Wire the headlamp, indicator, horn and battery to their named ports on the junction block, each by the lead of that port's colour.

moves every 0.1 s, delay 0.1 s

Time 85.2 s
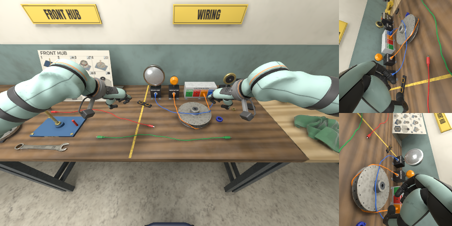C544 R551577338525592531425498566012t514522590i514557592m505537562e619538269 L451577338478593530419500441012t514478591i514443592m505464562e384556273 E500531

hold
R503498496500504500500t500499500i500501500 L495499496500496500500t500501500i500499500
R506499494500508500500 L489500494500491500500
R509501493500511500500 L483501493500487500500
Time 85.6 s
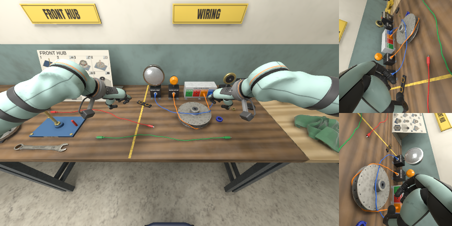C545 R552577337526592530429498570013t514522590i514557592m505537562e620538268 L449577337476593529423500436013t514478591i514443592m505464562e382555271 E500531

R511503492500514500500 L479502492500484500500
R512505491499516500500 L478504491500483500500
R513506491499517500500 L477506491500482500500
R513507491500517500500 L477508491500481500500
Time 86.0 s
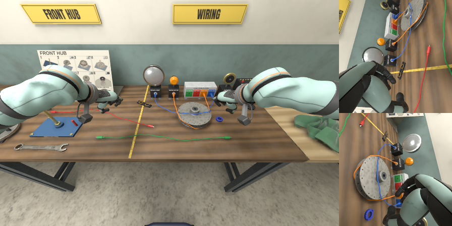C544 R557579334532592523444498583013t514522590i514558592m505537562e620537267 L440579334471593523440500420013t514479591i514442592m505464562e378552265 E500531

R513510491500517500500 L477510491500481501500
R513514491499517500500 L477513491500482501500
R513518491499517500500 L477518491500482500500
R512524491499517500500 L478524492500481500500
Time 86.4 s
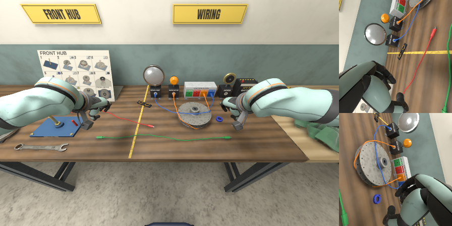C544 R564586329536592512471499596013t514522590i514558592m505537562e621538267 L428587330465593512468500405013t514479591i514442592m505464562e375551260 E500531

R512530492499516500500 L479530492500482501500
R510536493499515500500 L482535493500484500500
R508538494500513500500 L486537494500486500500
R506531496500509500500 L491531496500490501500
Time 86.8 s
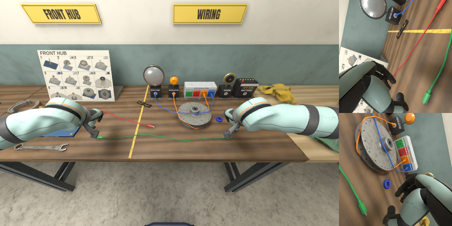C544 R568600327538593503491500600013t514522590i514558592m505537562e619545270 L421600327463593504490500400013t514479591i514442592m505464562e374556258 E500531

R504521497500505500500 L495522497500494500500
R501510498 L498511498
R500502498
hold
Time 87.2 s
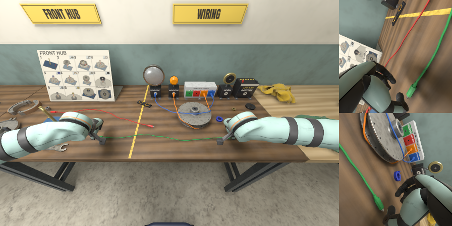C545 R569608326538593501498500600013t514522590i514558592m505537562e619548271 L418609326463593501498500400013t514479591i514442592m505464562e374560258 E500531

hold
R500506499500501501500 L500505498
R500513498 L500512497500500501500
R500516498 L501516498
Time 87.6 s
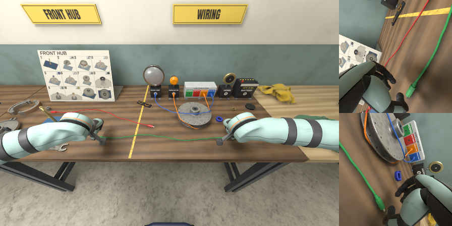C544 R569611326537593500499500600013t514522590i514558592m505537562e619550271 L418611326463593501498500400013t514479591i514442592m505464562e374561258 E500531

R500515498 L501516498
R500512498 L500512498
R500508498 L500507499
R500503499 L500503499
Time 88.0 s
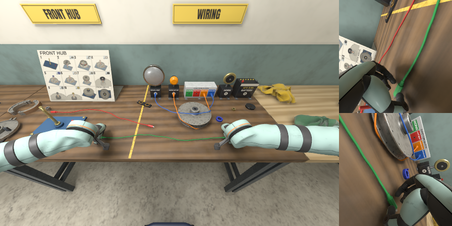C545 R569618325537593500499500600013t514522590i514558592m505537562e618554272 L418618326462592501498500400013t514479591i514442592m505464562e375565258 E500531

hold
R500499499
Rt501502500i500497500 Lt500497500i500503500
Rt501504500i501495500 Lt500495500i500505500
hold
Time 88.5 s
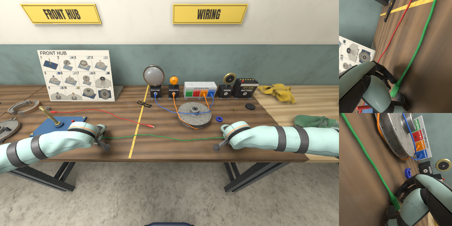C544 R569618325537593500499500600011t514523590i515556592m505537562e618554272 L418618326462593501498500400010t514477591i514444592m505464562e375565258 E500531

Rt500503500i500495500 Li500505500
Rt500502500i500495500 Li500505500
Rt500502500i500495500 Lt500499500i500505500
Rt500502500i501495500 Lt500498500i500505500
